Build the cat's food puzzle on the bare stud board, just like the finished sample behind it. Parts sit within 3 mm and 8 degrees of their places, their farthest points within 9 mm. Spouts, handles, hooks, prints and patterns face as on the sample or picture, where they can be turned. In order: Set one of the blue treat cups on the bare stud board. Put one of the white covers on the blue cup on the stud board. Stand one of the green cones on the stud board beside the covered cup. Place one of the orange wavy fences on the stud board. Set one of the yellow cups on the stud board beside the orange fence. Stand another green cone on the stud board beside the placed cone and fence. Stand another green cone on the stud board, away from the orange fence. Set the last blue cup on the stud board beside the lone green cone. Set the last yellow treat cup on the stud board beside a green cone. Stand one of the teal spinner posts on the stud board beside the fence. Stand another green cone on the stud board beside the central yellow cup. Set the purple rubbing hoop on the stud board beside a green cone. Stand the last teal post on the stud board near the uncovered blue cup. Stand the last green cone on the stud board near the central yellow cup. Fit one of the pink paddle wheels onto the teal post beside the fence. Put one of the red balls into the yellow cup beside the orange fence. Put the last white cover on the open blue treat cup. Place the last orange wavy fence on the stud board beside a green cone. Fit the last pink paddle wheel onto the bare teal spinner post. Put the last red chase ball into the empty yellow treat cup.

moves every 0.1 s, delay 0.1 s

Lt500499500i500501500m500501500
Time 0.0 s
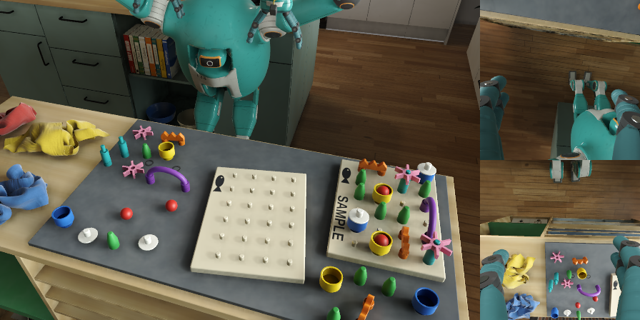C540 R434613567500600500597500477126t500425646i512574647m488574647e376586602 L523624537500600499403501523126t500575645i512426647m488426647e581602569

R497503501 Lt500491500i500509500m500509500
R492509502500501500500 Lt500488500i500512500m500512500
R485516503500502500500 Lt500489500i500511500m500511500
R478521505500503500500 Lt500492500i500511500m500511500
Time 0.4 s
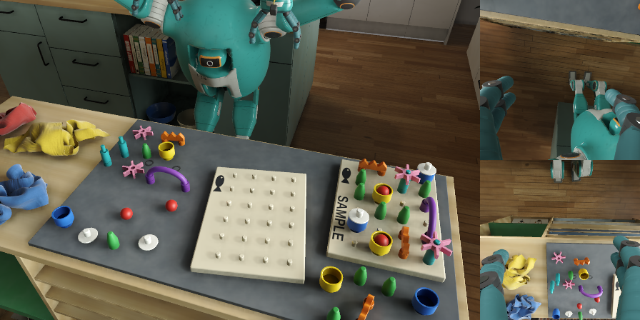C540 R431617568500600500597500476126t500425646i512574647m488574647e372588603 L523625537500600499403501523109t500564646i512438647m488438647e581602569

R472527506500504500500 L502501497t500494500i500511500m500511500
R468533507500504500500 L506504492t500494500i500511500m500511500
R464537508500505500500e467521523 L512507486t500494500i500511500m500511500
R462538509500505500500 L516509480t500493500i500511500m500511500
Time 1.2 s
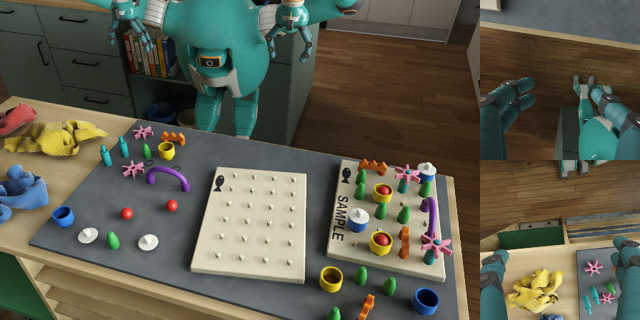C540 R401647575500600499593499463126t500425646i512574647m488574647e346607622 L536632520500600500403500523067t500546646i512462647m488462647e584607567

R462510509500505500500 L530517464t500491500
R462504509500505500500 L529516464t500499499i500505499m500505499
R463500509500505501500 L528516464t500489498i500511498m500511498
R462500509500505501500 L529516463t500496499i500503499m500503499e492502491
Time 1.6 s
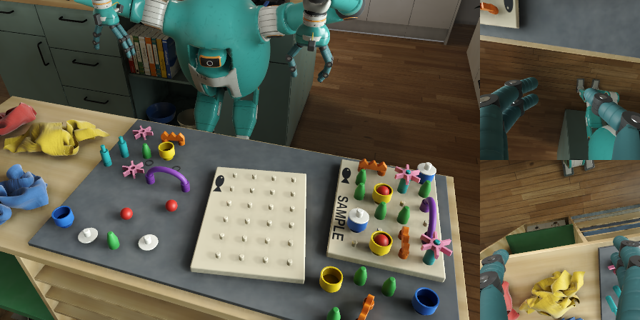C540 R387650578501600500590499457126t500425646i512574647m488574647e342613632 L547638506500600500403500523057t500540646i512466646m488466646e583610565

R464500508500505500500 L529516463499501499500t500498500i500497500m500497500
R465500507500505500500 L529516464i500494501m500494501
R470499506500504501500 L526515467
R477500505500503501500 L523513471
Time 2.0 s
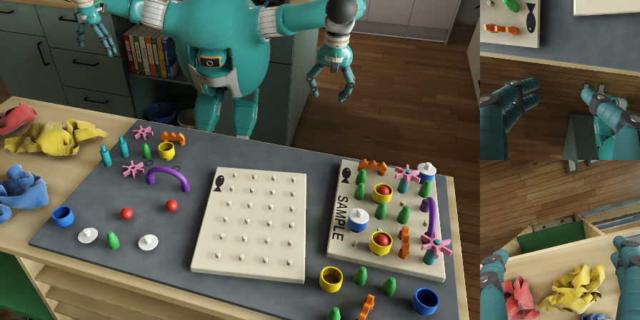C540 R370649582500600499586499450126t500425646i512574647m488574647e339619645 L560645489500600500403500524054t500536645i512465646m488465646e577612558

R484500504501502500500 L517509478
R489500503 L512506485
R494500501500501500500 L506503491
hold
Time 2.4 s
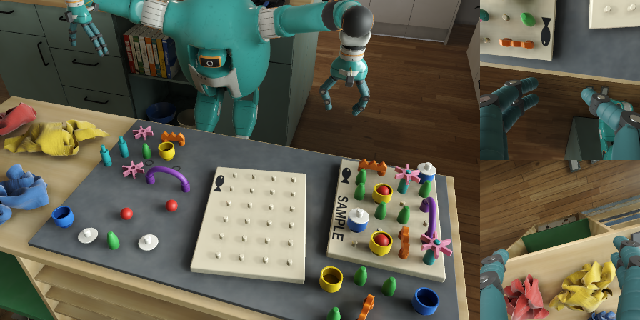C540 R364649583501600500585499448126t500425646i512574647m488574647e339620647 L566649482500600500403500524054t500536645i512465647m488465647e571614553

L500500499
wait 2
B501500497
B504501489
R500500500 B508502479
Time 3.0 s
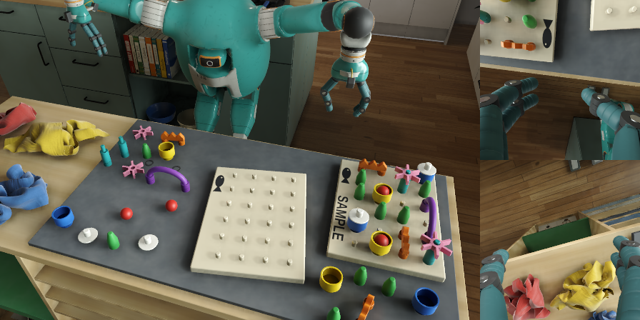C540 R364649584500600500585500447126t500425646i512574647m488574647e339620647 L566649481500600499403500524054t500536645i512465647m488465647e571614552

B512502468
B515503458
B519504449
B522504441
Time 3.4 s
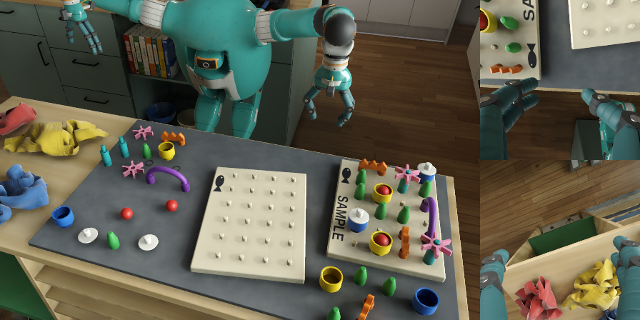C540 R357649591501600500579500438126t500425646i512574647m488574647e339620659 L546648467500600499406500535054t500536645i512465647m488465647e557614534

B524504434
B526504428
B528504424
B529504421
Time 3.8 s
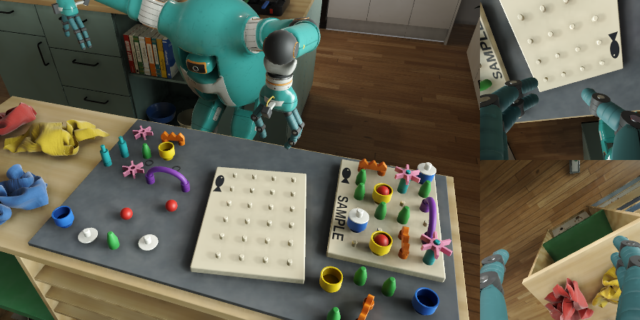C540 R347649606500600500565499424126t500425646i512574647m488574647e343620677 L507649446500600499415500553054t500536645i512465647m488465647e530614509

B529504420
B529505420
B529505421
B527504425
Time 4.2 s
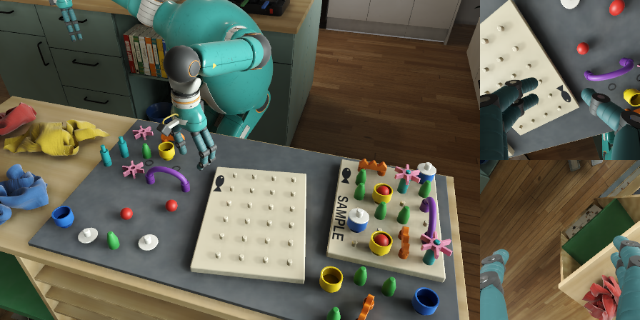C540 R338649625500600500545499410126t500425646i512574647m488574647e351620695 L455649432500600499430500572054t500536645i512465647m488465647e493614488

B525504430
B523504436
B521504443
B518503452
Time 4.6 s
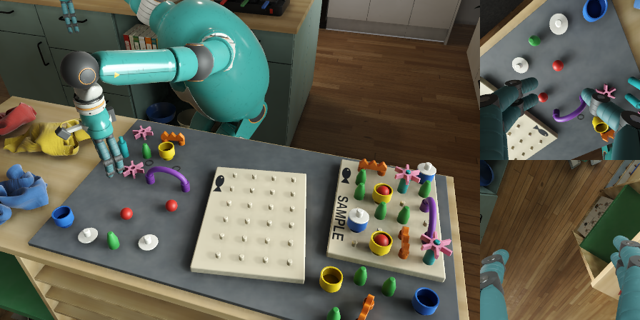C540 R335649642500600499527499404126t500425646i512574647m488574647e359620706 L414649431500600499445500583054t500536645i512465647m488465647e467614480

B514502461
B510502471
B507502481
hold
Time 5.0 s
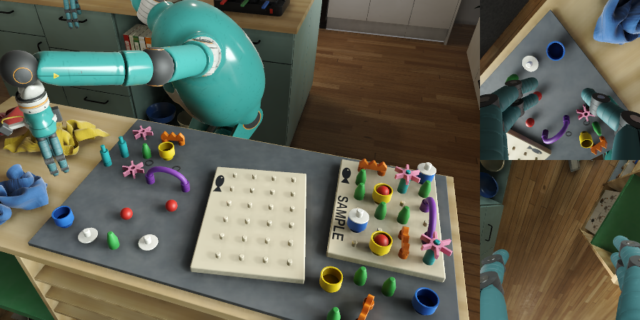C540 R334650654500600499515499401126t500425646i512574647m488574647e367620715 L386649434500600499456501590054t500536645i512465647m488465647e443614476

hold
hold
hold
hold
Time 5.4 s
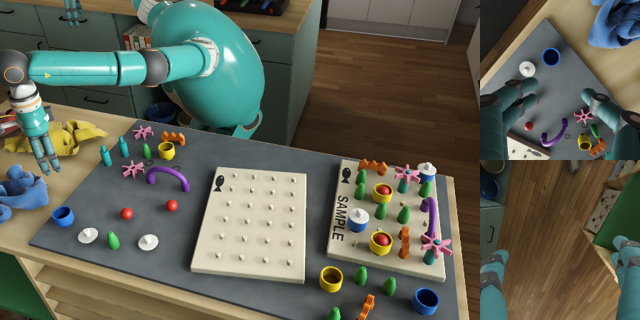C540 R335649654500600500514499401126t500425646i512574647m488574647e367620715 L385648434499600499456500590054t500536645i512465647m488465647e443614475

hold
L500506497
L500512495
L499519491499499499500
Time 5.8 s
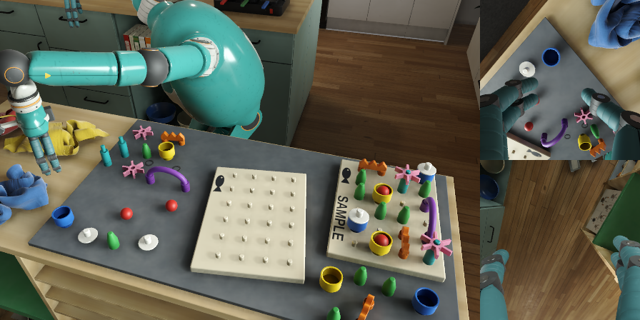C540 R335649654500600500514500401126t500425646i512574647m488574647e367620714 L385650433499600499456500590054t500536645i512465647m488465647e443615475

L498524488
L498529486499499499500
L498532486
L499529488499499499500
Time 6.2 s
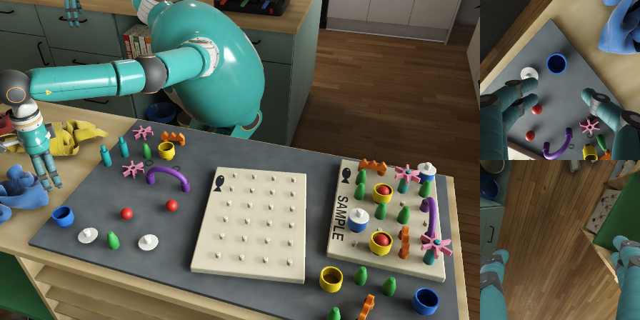C540 R335649654500600500514500401126t500425646i512574647m488574647e367620715 L384659429501600498455502589054t500536645i512465647m488465647e441618474

L499523492
L499516496
L500510499
L500504500
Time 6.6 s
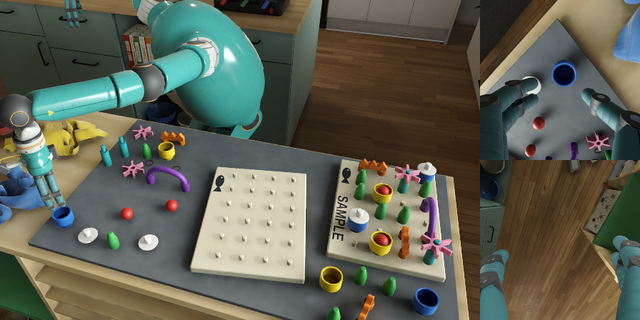C540 R335649654500600500514500401126t500425646i512574647m488574647e367620714 L383670425502600498455503589054t500536645i512465647m488465647e440623473

hold
L500500500
hold
L500501500
L499507501
L498515502
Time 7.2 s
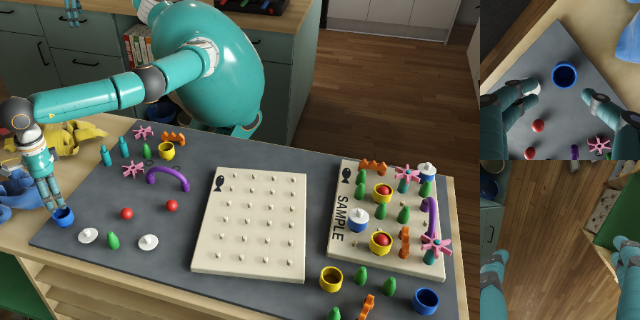C540 R335649654500600500514500401126t500425646i512574647m488574647e367620714 L383671425502600498455503589054t500536645i512465647m488465647e440624473

L497523502
L496527502500500501500e503506497
L497525501
L499520501t500496500i500504500m500504500
